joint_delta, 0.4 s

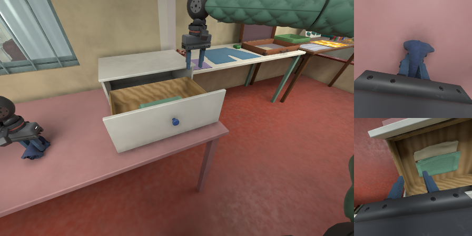R joints 117 44 -103 104 110 -91 44, 743 -179 271, 0 0 -100, -25 97 0, 50. L joints 107 85 -113 122 -92 84 -138, 579 517 20, 0 0 -100, -10 99 0, 18. Torso joints 507. Base. Camera 143 -11 495, 75 -11 -65, -15 -99 0

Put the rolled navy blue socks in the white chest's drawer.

R500501500500500500500500 L507494513505512517512491 B500500500
